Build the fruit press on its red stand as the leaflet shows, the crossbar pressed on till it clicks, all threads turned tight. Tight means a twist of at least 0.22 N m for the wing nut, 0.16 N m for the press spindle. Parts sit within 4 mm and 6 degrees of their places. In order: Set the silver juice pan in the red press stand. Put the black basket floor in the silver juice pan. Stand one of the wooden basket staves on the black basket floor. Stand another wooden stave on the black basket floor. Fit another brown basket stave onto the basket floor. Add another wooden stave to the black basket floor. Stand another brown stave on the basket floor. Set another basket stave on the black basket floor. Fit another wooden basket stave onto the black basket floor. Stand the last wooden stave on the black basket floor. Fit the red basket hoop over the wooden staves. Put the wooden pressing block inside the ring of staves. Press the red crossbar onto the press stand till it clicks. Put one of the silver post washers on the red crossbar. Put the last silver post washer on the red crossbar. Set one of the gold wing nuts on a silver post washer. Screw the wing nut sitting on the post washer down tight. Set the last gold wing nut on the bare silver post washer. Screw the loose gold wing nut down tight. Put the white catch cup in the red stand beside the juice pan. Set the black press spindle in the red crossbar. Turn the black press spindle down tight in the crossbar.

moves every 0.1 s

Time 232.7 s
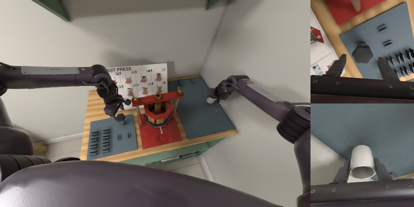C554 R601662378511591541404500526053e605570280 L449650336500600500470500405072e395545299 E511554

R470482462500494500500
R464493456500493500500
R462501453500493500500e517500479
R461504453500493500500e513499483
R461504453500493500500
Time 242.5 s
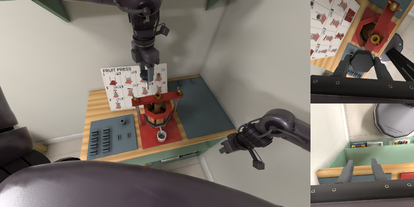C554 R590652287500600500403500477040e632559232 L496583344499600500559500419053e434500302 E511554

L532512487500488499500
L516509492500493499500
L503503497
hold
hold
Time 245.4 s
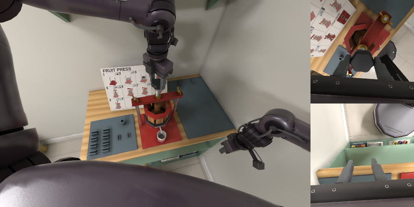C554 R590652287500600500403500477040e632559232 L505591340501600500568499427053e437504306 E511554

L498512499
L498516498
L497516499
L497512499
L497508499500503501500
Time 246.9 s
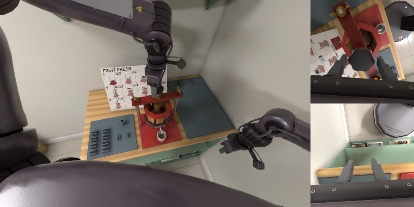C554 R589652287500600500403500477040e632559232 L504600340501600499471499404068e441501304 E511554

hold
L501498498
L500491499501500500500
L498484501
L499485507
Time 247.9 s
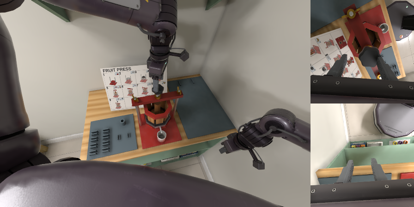C554 R590652288500600500403500477040e632559232 L506595345499600499471499404068e445500304 E511554

hold
hold
L497502500
L489503503
L481503508
L483504516
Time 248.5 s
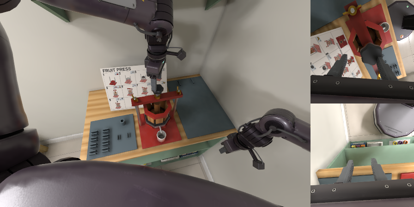C554 R589652288500600500403500477040e631560233 L503595347500600500471500404068e442501304 E511554

L492504522
L505505521
L515505516
L521504507
L523504496
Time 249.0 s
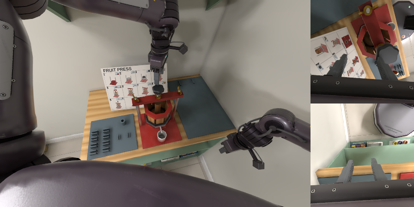C554 R590652288500600500403500477040e632560233 L508595355500600499471499404068e452504307 E511554

L519504485
L511504477
L498504472
L487504474
L476504482
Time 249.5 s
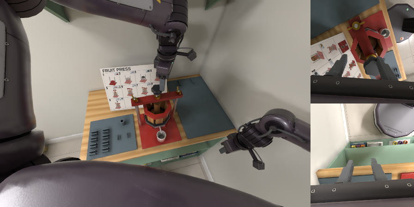C554 R589652287500600500403500477040e631559233 L511595345500600500471500404068e448502306 E511554

L471504493
L472504505
L477505514
L486505520
L494504523
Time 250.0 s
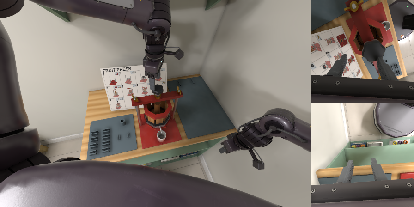C554 R589652288500600500403500477040e632560233 L502595349500600499471499404068e442503306 E511554

L505504521
L514504517
L521504507
L523504496
L519503485
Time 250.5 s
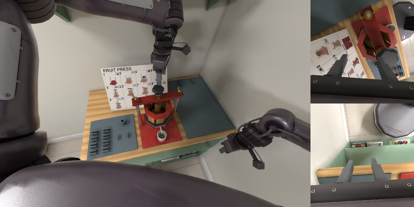C554 R590652288500600500403500477040e632559233 L510596354499600499471499404068e453505308 E511554

L511504477
L499504474
L488504476
L478504483
L472504492
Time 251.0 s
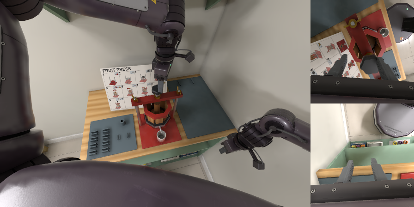C554 R589652288500600500403500477040e632559233 L509596344500600500471500404067e445504307 E511554

L471504503
L475504513
L485505520
L495504523
L506504522
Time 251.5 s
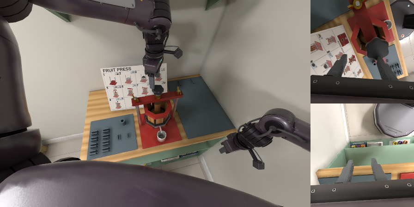C554 R590652288500600500403500477040e632560233 L502596351500600499471499404068e443505308 E511554

L515504517
L521504507
L523504496
L519504485
L511504477
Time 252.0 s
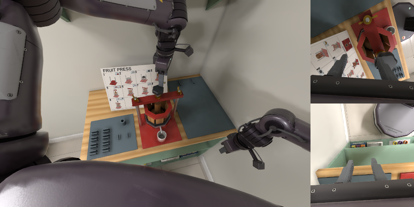C554 R590652288500600500403500477040e632559232 L512596353499600499471499404067e453507309 E511554

L498504474
L487504475
L477504483
L472504492
L472505503
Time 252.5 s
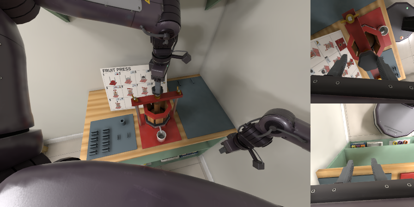C554 R589652288500600500403500477040e632560233 L507596344500600500471500404067e442505308 E511554

L476505513
L485505520
L495505524
L506505522
L515505517
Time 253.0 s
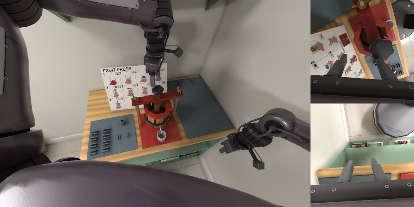C554 R590652288500600500403500477040e632560233 L503597354500600499471499404068e445507310 E511554

L521504507
L523504497
L518504485
L511504477
L499504474
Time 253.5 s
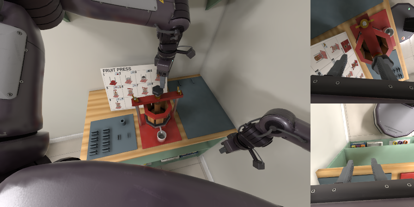C554 R589652288500600500403500477040e632559232 L513597350499600499471499404067e451508310 E511554

L488504475
L477504483
L473504491
L481503496
hold
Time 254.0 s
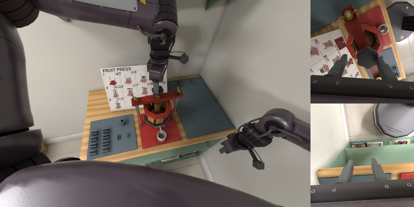C554 R589652288500600500403500477040e632559233 L506597343500600500471500404067e441507309 E511554

L496503498
hold
L495503499
L489504504
L482504512
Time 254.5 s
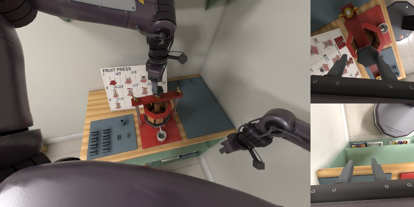C554 R589652288500600500403500477040e632559232 L505597344500600500471500404068e439507309 E511554

L485504520
L494504524
L506504522
L516504517
L522504506
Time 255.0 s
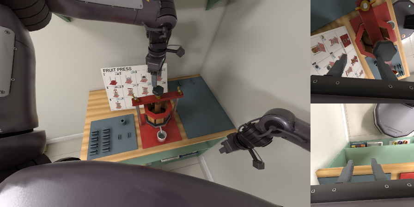C554 R590652288500600500403500477040e633560233 L505597355500600499471499404068e447509311 E511554

L524504495
L519503485
L512503478
L500503476
L489504476501500499500
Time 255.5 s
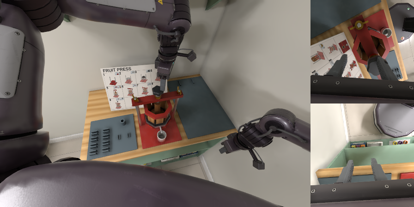C554 R590652288500600500403500477040e632559232 L513597347499600499470499404068e449509311 E511554

L479504483
L475504490
L481504495
hold
hold
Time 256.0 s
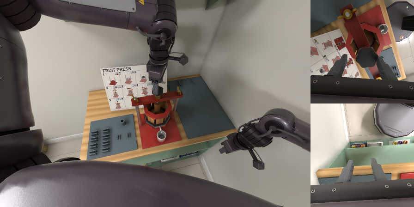C554 R589652287500600500403500477040e632559232 L506597343500600500471500404067e440509310 E511554

hold
L495503492
L493503487
L494511489
L497515496
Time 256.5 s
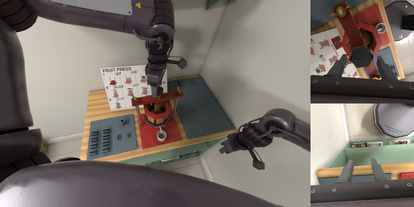C554 R589652287500600500403500477040e632559232 L504599340500600500470500404068e437510310 E511554

L499512499
hold
hold
L499499499501500500475
hold
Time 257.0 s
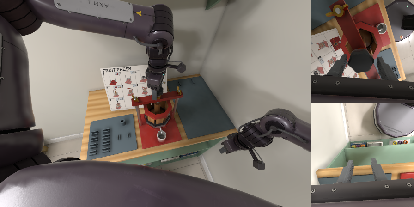C554 R590652287500600500403500477040e632559232 L504603339500600500471500404068e438511311 E511554

L498499499
hold
hold
hold
hold
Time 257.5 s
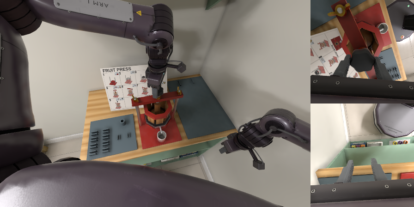C554 R590652287500600500403500477040e632559232 L504603340500600501471501404052e438511310 E511554

hold
hold
hold
L498500496499523500500e505494497
L498500496499546500500e507489494
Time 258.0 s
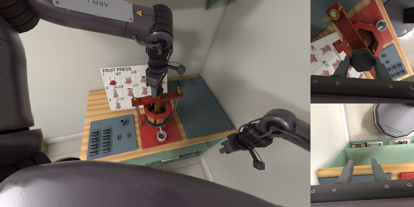C554 R590652287500600500403500477040e632559231 L504603340500600501449501414051e438510310 E511554

L498500495500554500500e507489494
L498500495500554500500e507490494
L498500494500554500500e508490494
L497500494500555500500e508490494
L496500494500555500500e508491495
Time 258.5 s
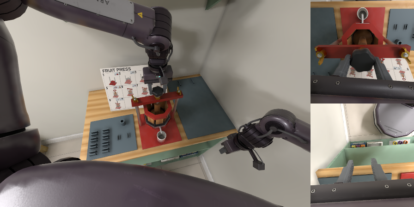C554 R589652287500600500403500477040e632559231 L505603340501600501400501497051e441504305 E511554

L496500493500553500500e504498499
L497499498500498500500e503502502
hold
hold
hold
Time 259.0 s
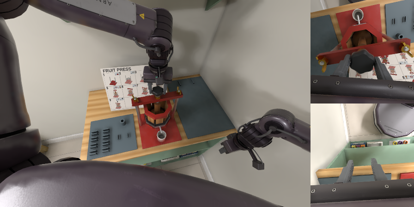C554 R589652288500600500403500477040e632560233 L505603340500600500400500505053e442503306 E511554

hold
L498499501500507499500
L497499501500514499500
L497499501500517499500e499501501
L497499501500518499500e497505503
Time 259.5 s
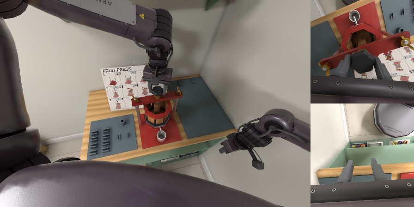C554 R589653288500600500403500477040e632560233 L505604340500600500403500524053e442503306 E511554

L498499501500518499500
L498499500500517499500
L497499499500513499500
hold
hold
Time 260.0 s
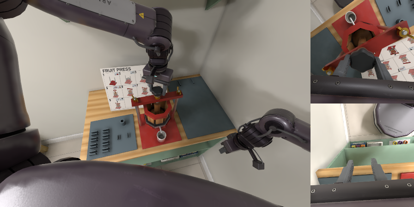C554 R589652287500600500403500477040e632559232 L505603341501600500408500539053e442503306 E511554

L498499498500500500500
hold
hold
hold
L499499499
hold
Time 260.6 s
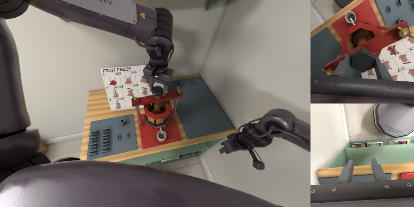C554 R590652287500600500403500477040e632559232 L505603341501600500408500539053e443503306 E511554

hold
hold
L499499498500500500515
hold
hold
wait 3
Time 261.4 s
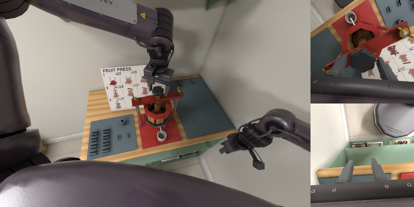C554 R590652287500600500403500477040e632559232 L506603340501600500408500539068e443503306 E511554

hold
L498500500
hold
hold
hold
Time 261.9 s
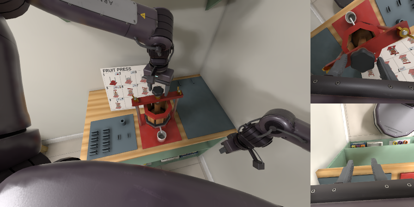C554 R590652287500600500403500477040e632559232 L506603341500600500408500539068e443503306 E511554

L497483497500503499500
L494469493500504499472
L486473478
L477486463
L468503461
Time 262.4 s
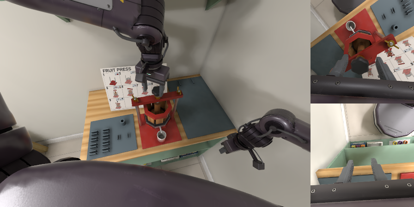C554 R589652287500600500403500477040e632559232 L498593330501600501409501542055e433498300 E511554

L462518466e466504492
L460528473e465514498
L460531477e462525503
L459532479e459536505
L459531480e459541503
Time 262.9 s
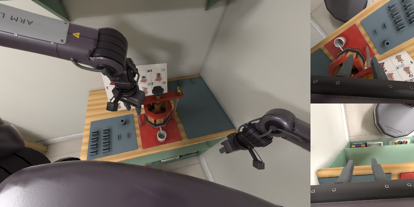C554 R590652288500600500403500477040e632560232 L477609316502600500409501542040e411508298 E511554

L464527483e466533497
L472521486
L484512492
hold
L500500499
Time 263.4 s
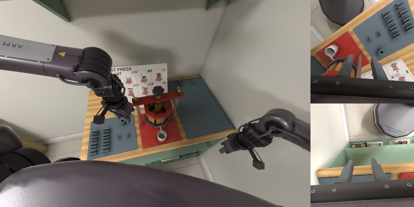C554 R590652288500600500403500477040e633560233 L468617312502600500409501542040e400519296 E511554

hold
hold
hold
hold
hold
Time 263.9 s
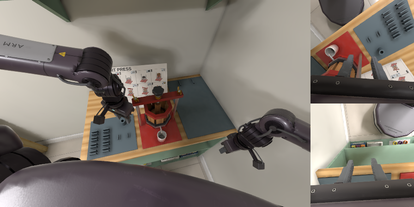C554 R590652288500600500403500477040e633559233 L468617312501600500409501542040e400519296 E511554

hold
hold
hold
hold
hold
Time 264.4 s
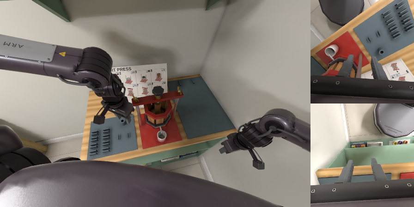C554 R590652288500600500403500477040e633559233 L468617312501600500409501542040e400519296 E511554

hold
hold
hold
hold
hold
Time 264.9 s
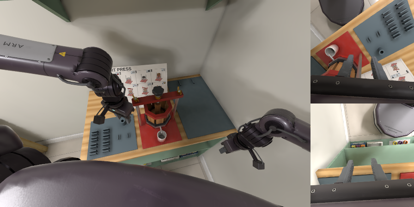C554 R590652288500600500403500477040e633559233 L468617312501600500409501542040e400519296 E511554

done
